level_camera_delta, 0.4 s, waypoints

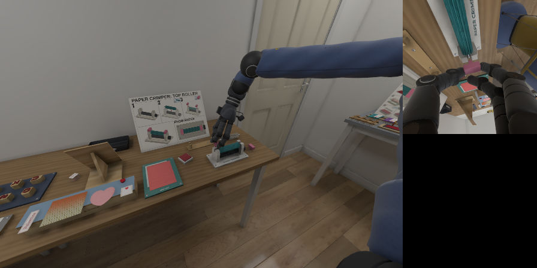R 63 354 521, -38 89 -26, 16 -21 -96, 15, tips 0 -20 175, 15 29 179, -15 5 171. Base. Head -15 31. Camera 473, 0 52 85, 100 0 0

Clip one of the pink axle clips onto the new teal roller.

R501514498500500500485t500518493i500470489m500500500 B500500500
